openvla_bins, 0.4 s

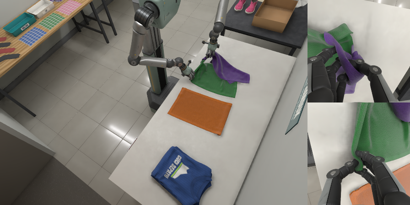R 336 -226 1776, 58 43 69, 69 19 -69, 1, tips 0 -9 143, 23 0 146, 0 9 149, -23 -7 141. L 519 -436 1776, 20 41 89, 51 -82 27, 0, tips 0 -18 126, 23 -55 145, 0 -32 150, -23 5 144. Base. Camera 2266, -14 -52 -84

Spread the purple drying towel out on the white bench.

128 128 128 128 128 128 0 128 128 128 128 128 128 128 128 128 128 128 128 120 153 139 119 125 132 0 128 127 127 128 128 128 128 127 128 128 128 128 128 128 128
